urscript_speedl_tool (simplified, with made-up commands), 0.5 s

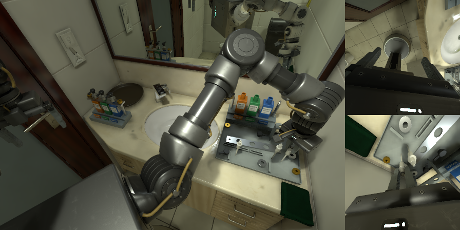R 414 578 355, 19 98 10, -45 0 90, 15. L -425 347 305, 0 100 0, 84 0 55, 110. Base. Camera 690, -6 71 70, 100 9 0

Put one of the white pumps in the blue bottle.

right: speedl(in_tool([-0.004, 0.005, -0.029, 0.00, 0.01, 0.00]), a=5)
right: rq_move(234)
left: speedl(in_tool([0.000, 0.000, 0.000, 0.00, 0.00, 0.00]), a=5)
left: rq_move(0)
set_base([0.000, 0.000, 0.000])
